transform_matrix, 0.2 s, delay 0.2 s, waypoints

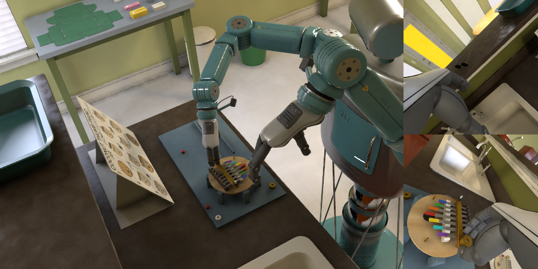R 518 -207 115, 0 0 -100, 52 86 0, 26, tips 16 26 124, 23 67 125, 7 67 125. L 564 239 525, 0 0 -100, -100 0 0, 96, tips 15 12 123, 21 -106 124, 4 -106 125. Base. Camera 876 701 1137, -25 -69 -68, -89 44 -13
right matrix: -0.856 0.517 -0.002 0.518 0.517 0.856 -0.001 -0.207 0.001 -0.002 -1.000 0.115; gripper: 0.026; thumb: 0.016 0.026 0.124; index: 0.023 0.067 0.125; middle: 0.007 0.067 0.125
left matrix: 0.000 -1.000 -0.001 0.564 -1.000 0.000 0.000 0.239 0.000 0.001 -1.000 0.525; gripper: 0.096; thumb: 0.015 0.012 0.123; index: 0.021 -0.106 0.124; middle: 0.004 -0.106 0.125
base: 0.000 0.000 0.000

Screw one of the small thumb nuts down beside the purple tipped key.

right matrix: -0.960 -0.279 -0.001 0.519 -0.279 0.960 -0.005 -0.208 0.002 -0.004 -1.000 0.114; gripper: 0.025; thumb: 0.015 0.026 0.124; index: 0.024 0.066 0.125; middle: 0.007 0.068 0.125
left matrix: 0.000 -1.000 0.000 0.564 -1.000 0.000 0.000 0.240 0.000 0.000 -1.000 0.525
